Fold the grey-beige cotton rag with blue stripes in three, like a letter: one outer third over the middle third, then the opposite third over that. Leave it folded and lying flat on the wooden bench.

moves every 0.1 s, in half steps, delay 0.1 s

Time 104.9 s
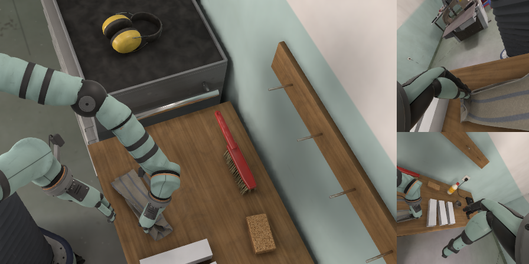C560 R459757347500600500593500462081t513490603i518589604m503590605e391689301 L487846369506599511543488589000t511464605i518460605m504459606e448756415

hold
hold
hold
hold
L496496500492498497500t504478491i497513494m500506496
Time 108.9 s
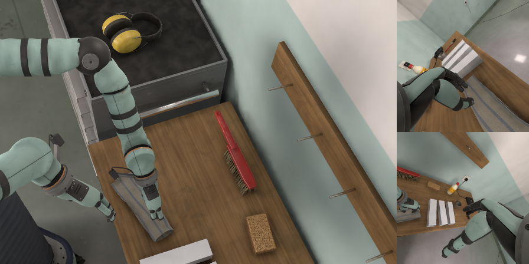C560 R459757347500600500593500462081t513490603i518589604m503590605e391689301 L489837375499600500449500586029t513481604i518440605m503440606e451737432

L503542481500490500500
L500538494
L497532499501498497500
L496526502
L496516500
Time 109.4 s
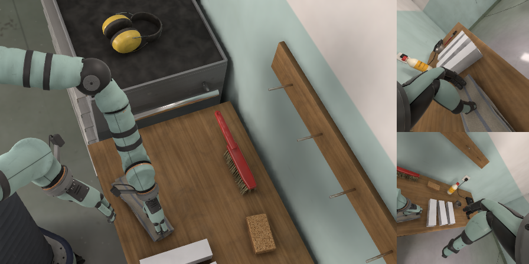C560 R459757347500600500593500462081t513490603i518589604m503590605e391689301 L491849370499600500442499581042t513488604i518434605m503434606e450748426

L497506499
L497496499
L497488499
L497472499
L498460501
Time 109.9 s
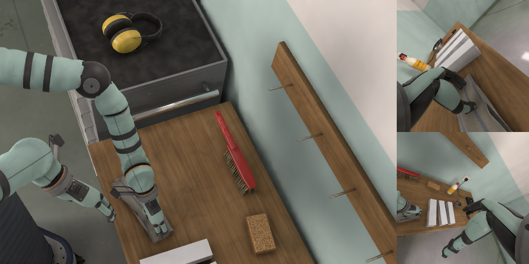C560 R459757347500600500593500462081t513490603i518589604m503590605e391689301 L491851371500600500442500581042t513488604i518434605m503434605e450750426

L507460506
L518470512
L522488517
L521504520
L512518513
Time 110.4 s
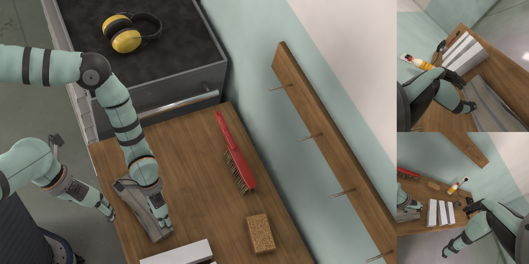C560 R459757347500600500593500462081t513490603i518589604m503590605e391689301 L494844373500600500442500581042t513488604i518434605m503434605e451743428

L503528503
L497526499
L496520500
L497512499
L497504499
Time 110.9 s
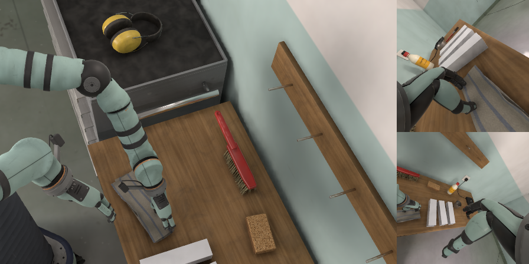C560 R459757347500600500593500462081t513490603i518589604m503590605e391689301 L496851375500600500442500581042t513488604i518434605m503434605e450751427

L497496499
L497490499
L497478499
L496464502
L486448508
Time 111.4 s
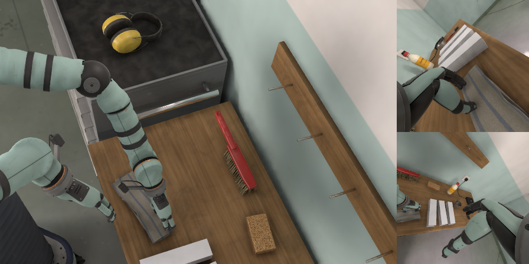C560 R459757347500600500593500462081t513490603i518589604m503590605e391689301 L496850375500600500442500581042t513488604i518434605m503434605e450750427

L476438514
L464442519
L460452523
L468468522
L477482513
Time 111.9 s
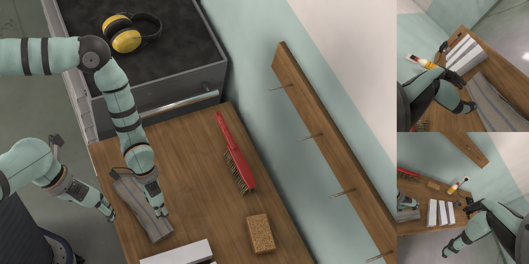C560 R459757347500600500593500462081t513490603i518589604m503590605e391689301 L490836379501600500442500581042t513488604i518434605m503434605e450735436

L487490505
hold
hold
hold
L477510503
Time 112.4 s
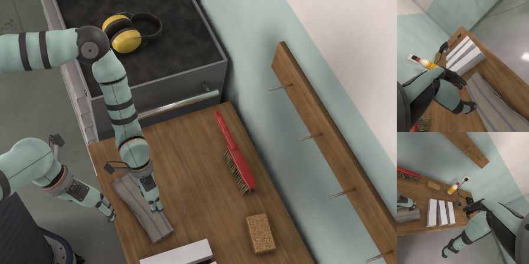C560 R459757347500600500593500462081t513490603i518589604m503590605e391689301 L487834381500600500442500581042t513488604i518434605m503434605e450732439

L458526504500498500500
L451538502500496500500e497538514
L456544503500496500500e497542508
L472544500e497544503
L488540498e497544497
